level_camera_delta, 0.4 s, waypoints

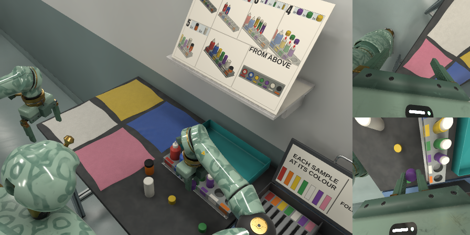R 55 830 613, -1 100 -1, 74 1 68, 26. L -461 740 787, 1 100 -1, 47 0 88, 110. Base. Camera 962, 0 66 75, 100 0 0

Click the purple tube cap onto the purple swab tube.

R557496552501500499474 L500500500 B500500500
